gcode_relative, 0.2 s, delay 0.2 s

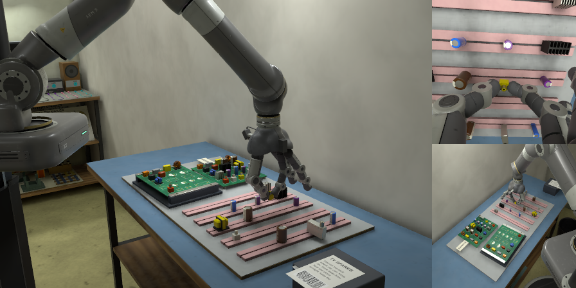R 651 81 877, 2 1 -100, 83 56 2, 10, tips 0 -18 176, 30 102 173, 0 15 178, -30 102 173. Base. Camera 580 -985 1301, -6 96 -27, 100 5 -3

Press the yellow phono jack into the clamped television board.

G91 G1 X-39.4 Y20.7 Z4.1 A0.2 B0.2 C0.5 S0.0
M100 (ring) 0.0 -2.3 0.8
